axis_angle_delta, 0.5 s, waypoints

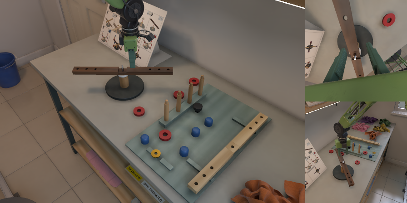R 823 189 153, 0 0 -100, -33 -94 0, 50. Base. Camera 596 -678 773, 24 68 -69, 93 -35 -2

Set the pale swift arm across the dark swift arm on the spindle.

position: 5.6 -10.2 1.8; rotation: 0.02 -0.01 1.00 10.8
base: 0.0 0.0 0.0
